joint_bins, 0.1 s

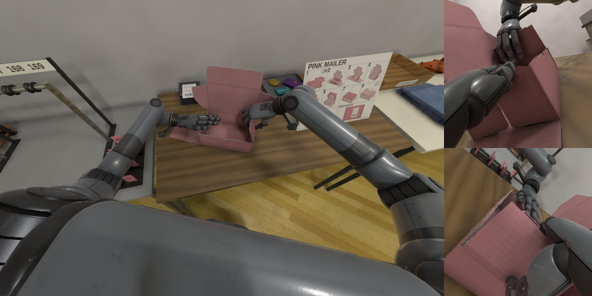R joints 42 44 -45 104 82 -60 -41, 555 -36 876, 14 10 -98, 2 99 11, 22, tips 18 30 120, 25 62 122, 6 73 123, -16 84 121. L joints 15 36 -8 82 107 -75 -71, 532 189 794, 0 -58 -81, -32 77 -55, 27, tips 53 -104 74, 33 -143 97, 6 -153 101, -22 -144 98. Torso joints 630. Base. Head 12 58. Camera 109 9 1371, 52 11 -84, 20 -98 0

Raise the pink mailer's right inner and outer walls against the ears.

132 127 120 131 114 123 141 61 128 125 129 128 130 128 128 128 128 128 128 128 127 128 128 131 128 129 129 72 128 128 128 128 128 128 128 128 128 128 127 127 128 128 128 128 128 128
